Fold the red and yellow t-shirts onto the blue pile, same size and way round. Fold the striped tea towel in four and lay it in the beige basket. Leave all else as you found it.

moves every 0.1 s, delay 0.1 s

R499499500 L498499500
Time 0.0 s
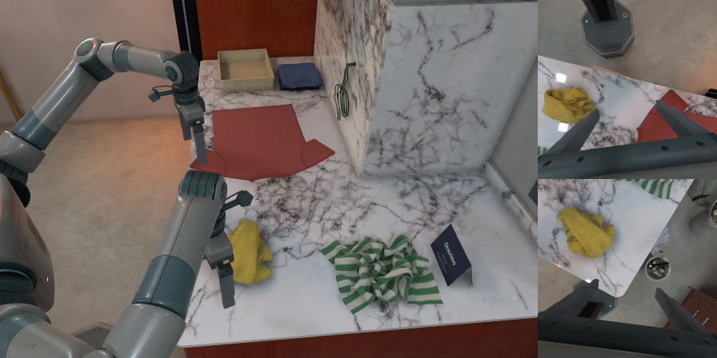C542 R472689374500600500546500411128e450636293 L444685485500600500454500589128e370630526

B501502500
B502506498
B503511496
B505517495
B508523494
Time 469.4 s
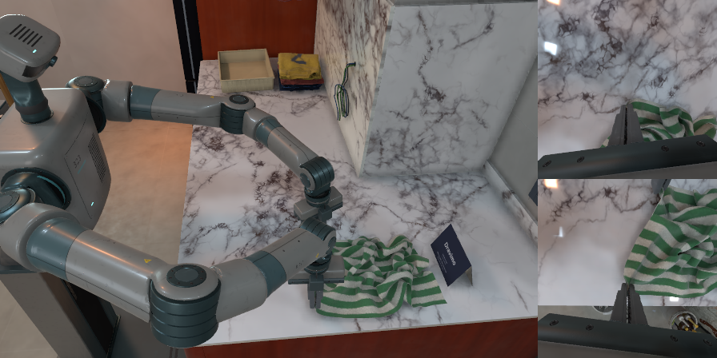C542 R530730386508600502600492500004e468634326 L536730440513599502590487541002e475661506

R497479507503497493500 L481479520499517495500
R496477507503497493500 L481478520499517495500
R496475508503498493500 L481476521499516495500
R495474509503498493500 L481475522499516495500
R495473510503498493500 L482473522499516495500
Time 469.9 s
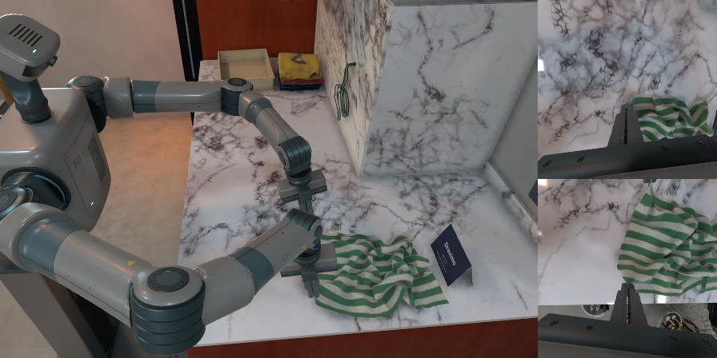C542 R529721388519598507598481503004e463628321 L528721448521598497596480518002e472657525

R494472510503498493500 L482472522499515494500
R493469511502498492500e491486492 L482470523499510492500
R490467512502498490500e490484492 L482468524499506491500
R487464514502499489500e489482492 L482464526499502490500
R484461515502499489500e488482492 L482461527499501489500
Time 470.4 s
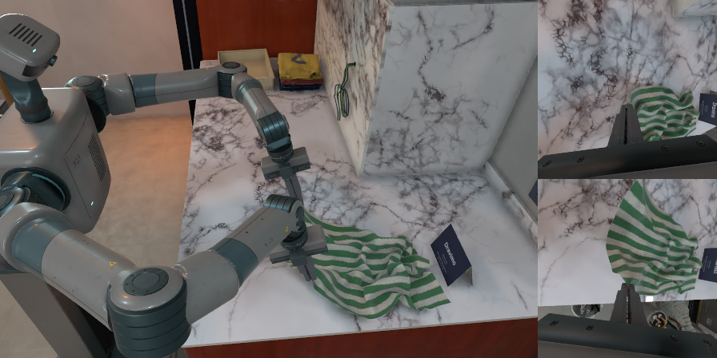C542 R525708393531594512595468505004e458622316 L521708458532594492595468505002e467652542

R482458517502499489500e488481493 L482459527499501489500
R481456517502499489500 L483457527499501489500
R481455517502499489500 L484455526499501489500
R482455517502499489500 L485454524498501489500
R484455517503499489500 L486455522499501489500e482480527
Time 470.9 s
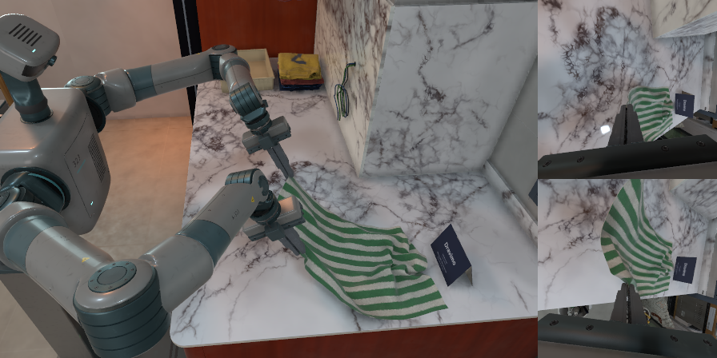C542 R518690400546587515588452505004e453614313 L514690469548587489588452504002e459644557

R487455515502499489500 L487455521499501489500e482479524
R489454514502499489500 L489455520499501489500
R489454514502499489500e491480502 L489454519499501489500
R490453513502499489500e490479502 L490454518499500489500
R490453513502499488500 L491453517500500488500
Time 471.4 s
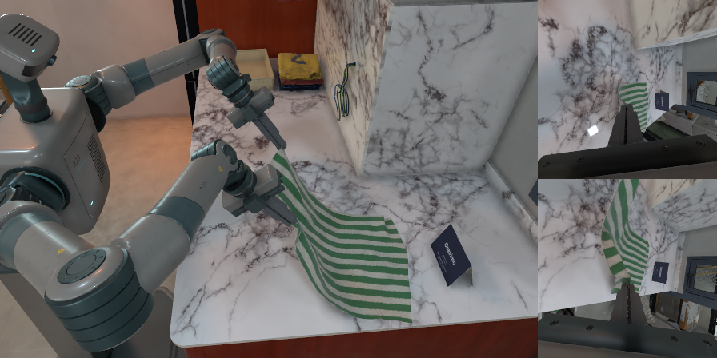C542 R513670406560578518579438504004e448605313 L509670477562578487579438504002e451635567

R491452512501499488500 L491452515500501488500
R492453512501499489500 L492452514500501489500
R494459510501499491500 L494459511499501490500
R495468508501499493500 L496468509499500492500
R497481505501500495500 L497481505
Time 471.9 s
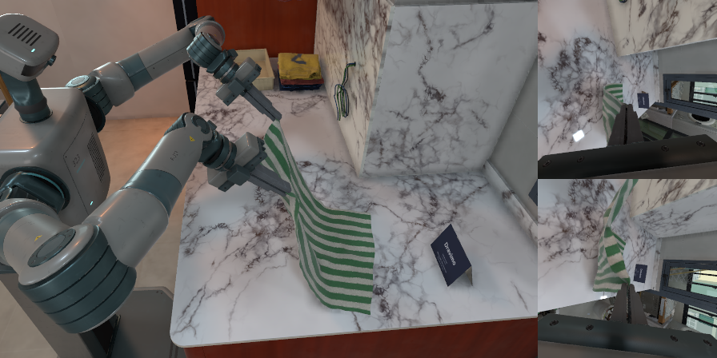C542 R510652411571568521569427504004e445598314 L507652483573567486568427504002e444629573

hold
R499497500
hold
hold
hold
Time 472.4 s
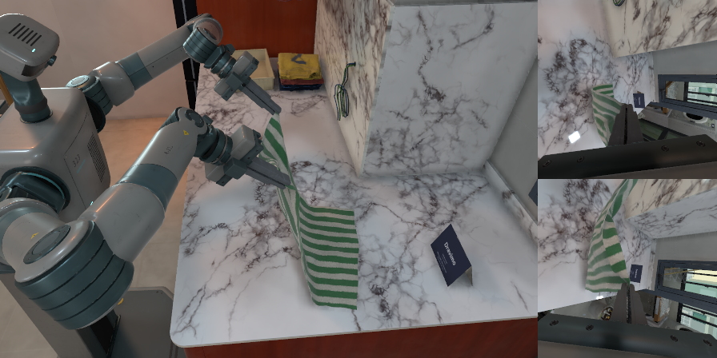C542 R510650411572566521567426503004e444598314 L507650484574566486567426504002e443628573

hold
hold
R499499499 L499499499
hold
hold
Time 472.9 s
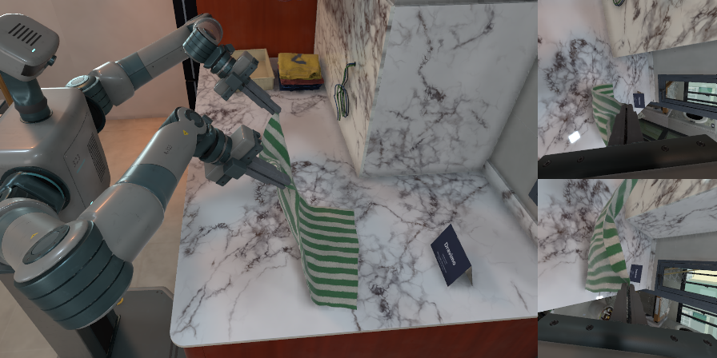C542 R510650411572566521567426503004e444598314 L507650483574566486567426504002e444628573

hold
hold
hold
hold
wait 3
R497501495500500501500 L496496500500501501500
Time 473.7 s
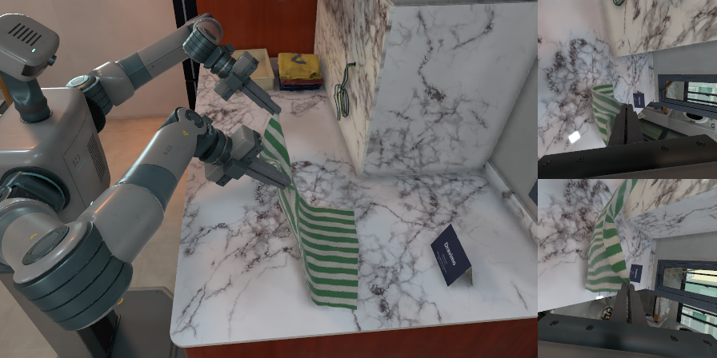C542 R510650411572566521567426503004e444598314 L507650483574566486567426504002e444628573

R494503490500499502500 L493494500500501502500
R490505483501499503500e488507483 L489490501499501503500
R487507478501499504500 L485489501499501504500
R484508477501499506500 L481489500499501505500
R482508479501499507500 L479491500498501506500
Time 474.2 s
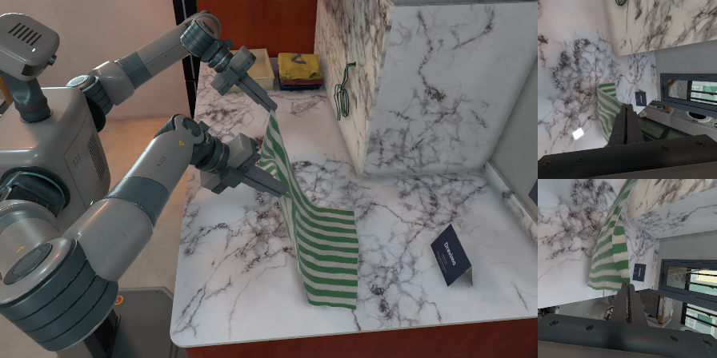C542 R507652404569569522570429503004e439601307 L502647484571569485570429504002e442625574

R481507483501499507500 L478494499498501507500
R479506487501499508500 L476497499499501508500
R476505490500499509500 L474500497499501510500
R474504492500500510500 L471502496500501510500e499490497
R473504493499500511500 L471504495500500511500
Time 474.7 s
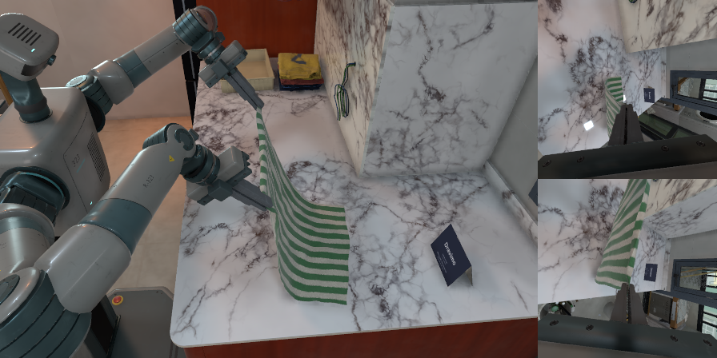C542 R498655398559577524579438504004e433603300 L492646483561577482579438504002e441622574

R473505495499500511500e494496498 L471505496500500511500
R474508496499500510500e495497498 L472508497500500511500
R476511497499500509500 L474510498500500510500
R477514497499500509500 L475514498500500509500
R478516498499500509500 L477516498499500509500
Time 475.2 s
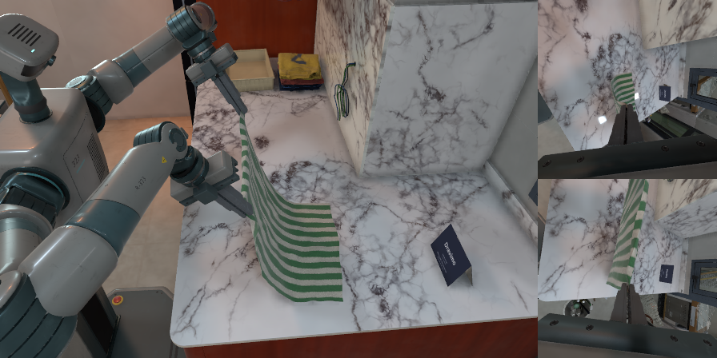C542 R487659396548585523587450504004e431603299 L481650481549585482587450504002e441619573

R481516498500500508500 L481516499499500508500
R486514499500500506500 L485513500500500506500
R491508499 L490508501
hold
hold
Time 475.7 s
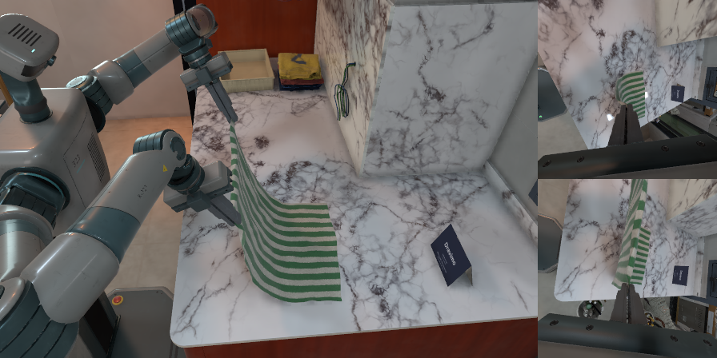C542 R482665396541588523590457504004e431605298 L475655480543588481590457504002e441621573

hold
hold
hold
L499499500
hold
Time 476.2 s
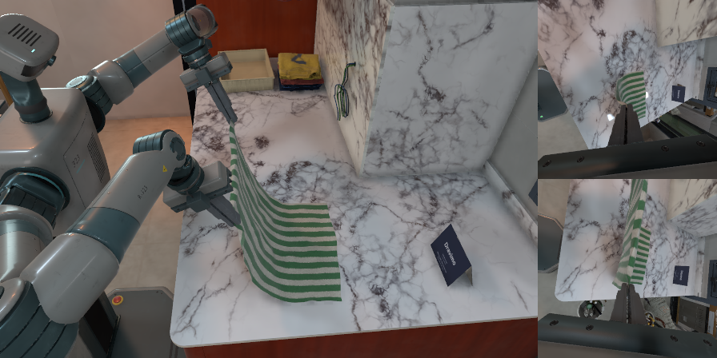C542 R482665396541588523590457504004e431605298 L475655480543589481590457504002e441621573

hold
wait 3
R494499500500500503500 L494499500499500502500
R488500499501500505500 L488500500498500505500
R482501499501499508500 L482501499498500508500
R477502498502499510500 L477502499497501511500
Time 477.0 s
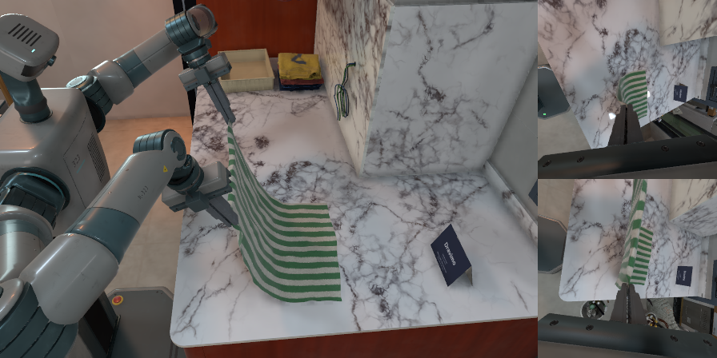C542 R479665395536590524592462504004e431605298 L473655480539590480592462505002e441621574

R477505497501499511500e497502496 L476505498498501511500
R478509497501500510500 L477509498498501510500
R480516498500500508500 L479516498499500508500
R481523498500500507500 L481523499500500507500
R484527498500500506500 L485528499500500506500
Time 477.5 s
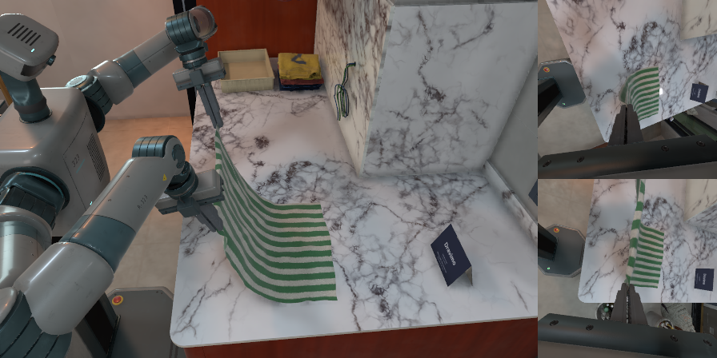C542 R470670394524594525597475504004e430607296 L464661479526594477597474505002e441623575

R488530499500500506500 L488530499500500506500
R491531499500500506500 L492530499500500506500
R494531500499500506500e511511502 L495531499500500506500
R496528500499500506500e510509502 L498529500500500506500
R499524500499500506500e511507505 L501525500500500506500
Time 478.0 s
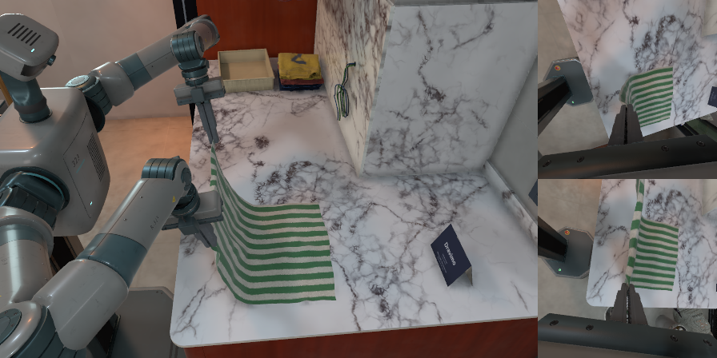C542 R467683394515596525598483505004e433612296 L461674478517596477598483505002e442632575

R504519500499500506500e512506506 L507520500500500506500
R511514500499500506500 L515515500500500506500
R517511501499500506500 L523513500501500506500
R522509501499500506500 L530511500501500506500e509510493
R524509501499500505500 L531511500501500505500e509507492
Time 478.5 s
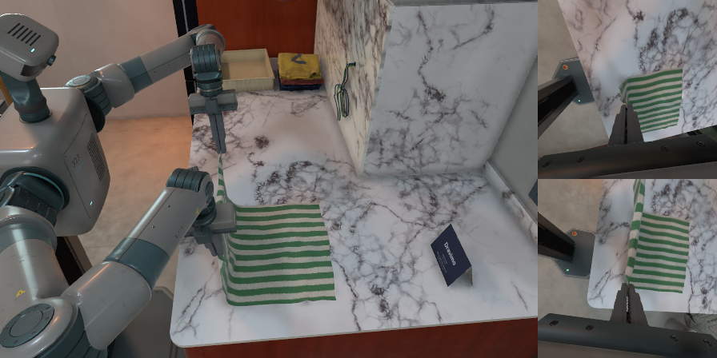C542 R472690394506597524600493505004e439615299 L468681478508597477600493505002e445638573

R523509501499500505500 L531511501500500505500
R522509501499500505500 L528512501500499504500
R521510501499500504500 L526513501500499504500
R521510501499500504500 L525514501501500504500
R521511501499500504500 L525514501501500504500
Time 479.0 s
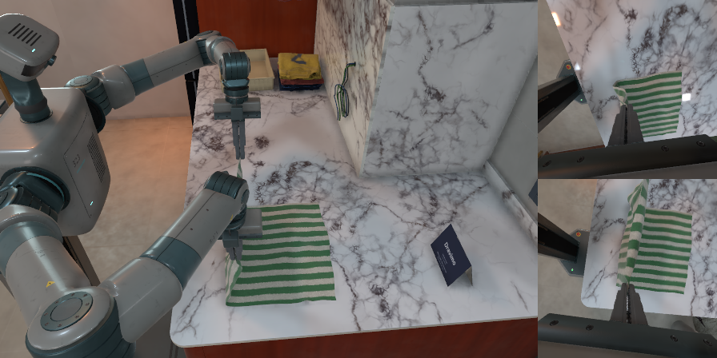C542 R483695395498597522600501505004e446617304 L481687479500597478600501505002e449641570

R520511501499500505500 L525515501501500505500
R520512501499500505500e517504515 L524515501500500505500
R520512501499500504500 L524515502500500504500
R521512501499500504500 L523515501500500504500
R520512501499500504500 L523516501501500504500
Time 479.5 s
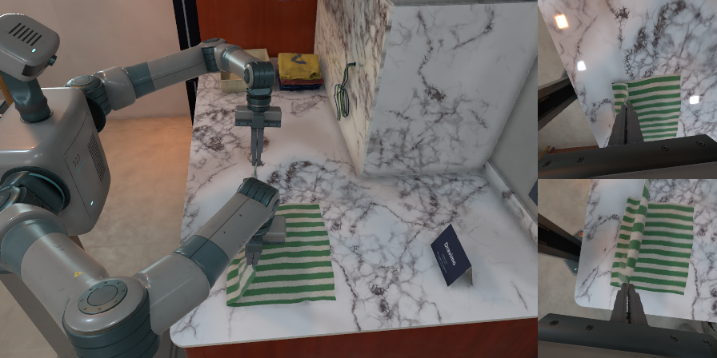C542 R492700395491597521600508505004e452619310 L492694479493597478600508504002e453646565

R520513500499501504500 L523517501501500504500
R519513500500501504500 L523517501500500504500
R519514500500500504500 L522518501500499504500
R519514501500500504500 L522518501500499504500
R518515501500500504500 L522518501500500504500
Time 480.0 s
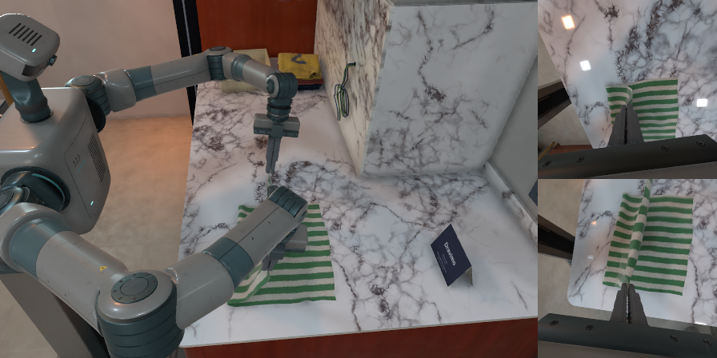C542 R501706395484597520599515505004e459624316 L502702479486597478599516505002e458650559

R518515501499500504500e516512518 L522518501500500504500
R518516501499500504500e516510520 L521519501500500504500
R518517501500500504500 L520520501500500503500
R517517501500500504500 L519520501500500503500
R514514500500500503500 L516517501500500503500
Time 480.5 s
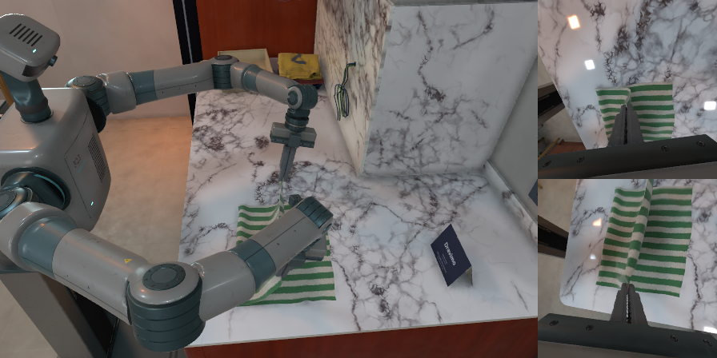C542 R509714396477595520597522505004e465629323 L512710480480595478597522504002e462654551

R510511500500500502500 L513513501
L507507500500500501500e505499490
R501502501 Le503498494
hold
hold
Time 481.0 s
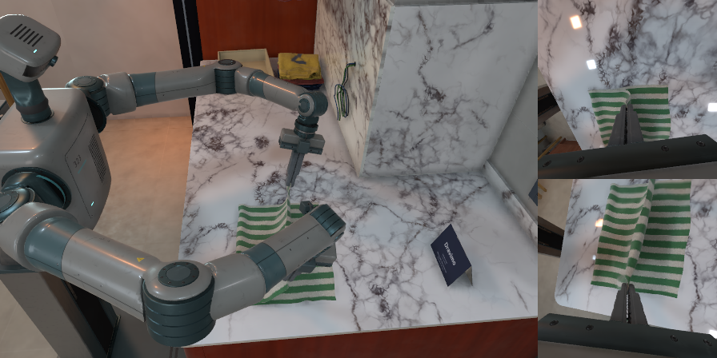C542 R512717396476595520597524505004e467632326 L515714480478595478597524504002e464655548

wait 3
R499499500
hold
R500499500499500500500 L499499501
R502501500499500501500 L502502501501500501500
R505504500498500502500 L506505501
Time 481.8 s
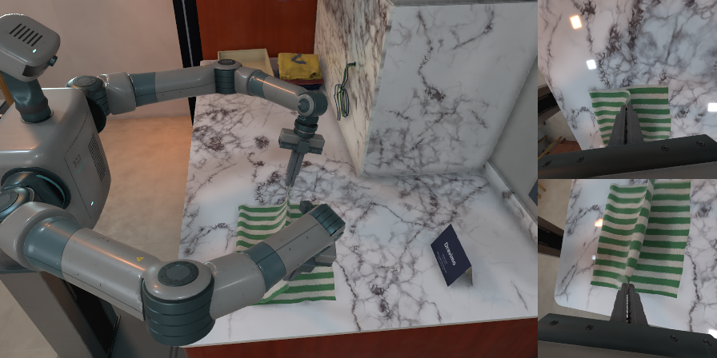C542 R512717396476595520597524505004e467632327 L516714480478595478597524504002e464655548

R508508500498500503500 L510510501502500501500
R511511500497499503500 L514514501503501501500
R513513501497499503500 L515516501503501501500
R513513500497499503500 L516516501503501501500
R514513500497499503500 L515516501503500501500
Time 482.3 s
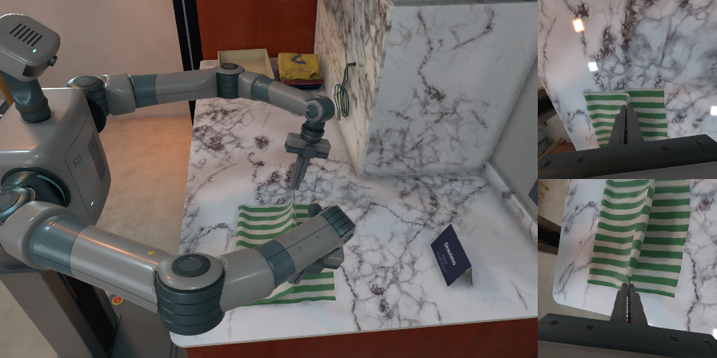C542 R517721396471594516596528505004e472636334 L521719480475595481596526504002e467657540

R513513500497499503500 L515516501503501501500
R514514501497499503500 L515517502504501501500
R513515501496499504500e514516534 L515517501504501501500
R514515500496499504500e515516538 L514517501504501500500
R513515500496499504500 L514517501504501500500
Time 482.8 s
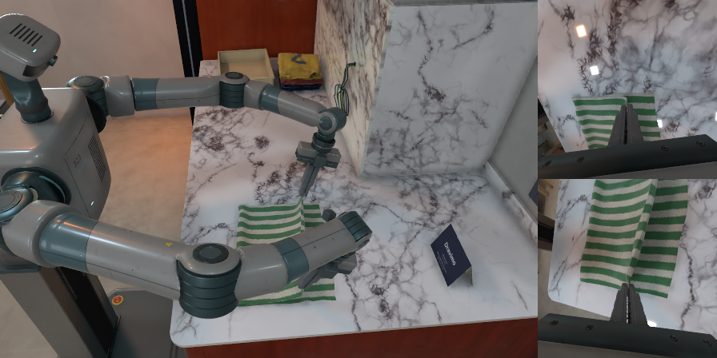C542 R523728396465593512594534505004e477641346 L528727481472595486596529505002e471659529

R513515500496498504500 L513518502504501500500
R513515500496498503500 L513517501
R510513500496499503500 L511515501503501500500
R507510500497499502500 L508511501
R503505500 L503505501502500500500
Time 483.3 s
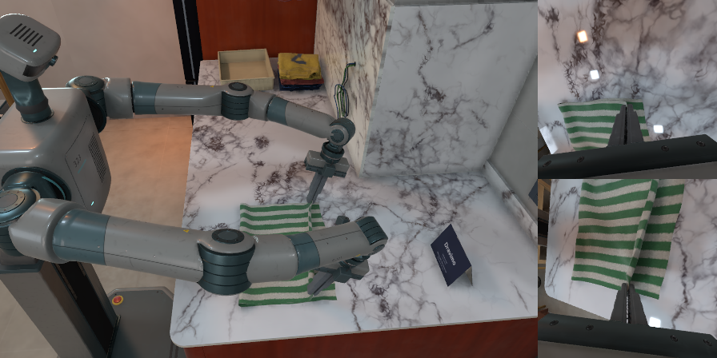C542 R529734396460591506592540504004e481649360 L534735481471595490596529504002e473662516

hold
L498499501501500500500
R498499500
hold
hold
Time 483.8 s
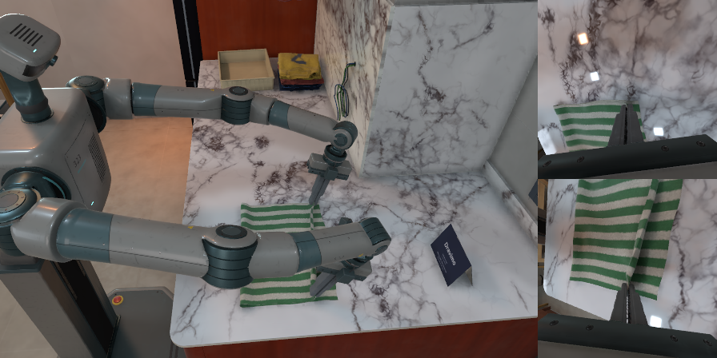C542 R530735396459591505591540505004e481650361 L535736481471595492596529505002e474662514

R498499500500500500526 L497499500500500500528
R498499500
hold
hold
hold
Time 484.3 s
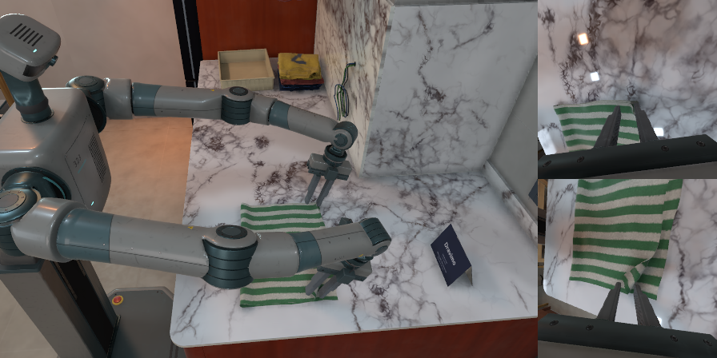C542 R530735396459591505591541505030e481650361 L535736481471595492595529505030e474662514

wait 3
L497498501
hold
hold
L497499500
hold
hold
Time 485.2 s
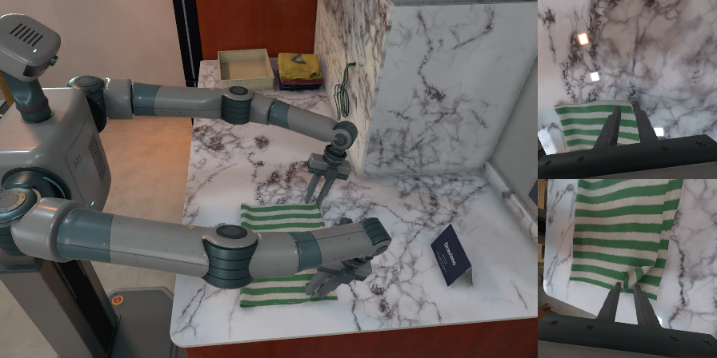C542 R530735396459591505591541505030e481650361 L535736481471595492595529505030e474662515

hold
R502498500500500498500 L501498501500500498500
R506496501500500495500 L504498501500500496500
R511494501500500492500 L508496501500500493500
R514492501500500489500 L511494501500500491500
R516490501501500488500 L511491501500500490500
R517487501501500488500 L511488500500500490500
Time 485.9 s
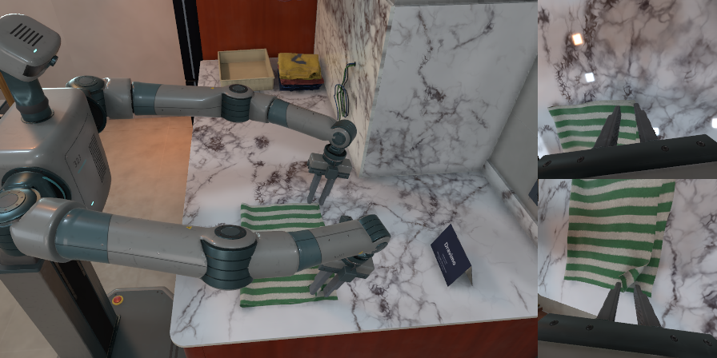C542 R535734396468595505595532505030e480646358 L539735481479597492598522505030e473661519

R516486501501500488500 L509485501500500491500
R515484501501500488500e497483491 L508482501500500492500e500487509
R511483501501500488500 L505481501500500492500e500487511
R508481500500500488500 L502480501500500493500
R505479501500500489500 L499479500500500493500
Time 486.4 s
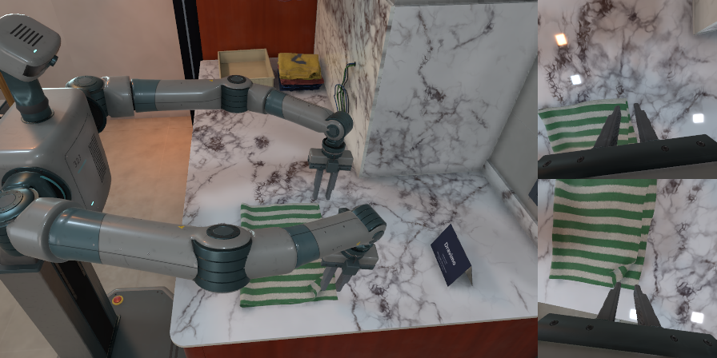C542 R542728396485599506599514505030e478638351 L543728482492599493600509505030e472655527

R503478500501500489500 L498479500500500494500
R501481501501500491500 L498481500500500494500
R500485500501500493500 L499484500500500496500
R500490500
L499495500500500499500
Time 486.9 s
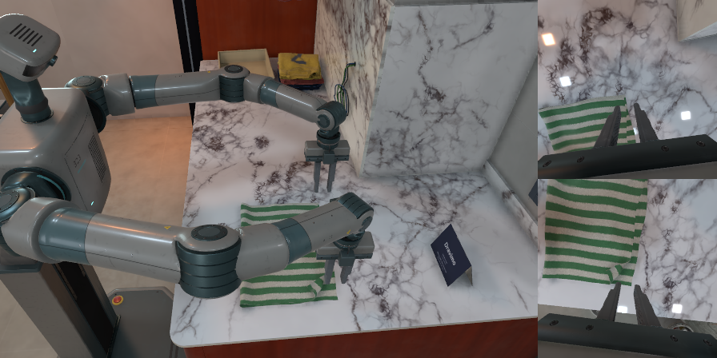C542 R543720397499600507600500505030e475631344 L543721481500600493600500505030e470652532

hold
hold
hold
hold
hold
hold
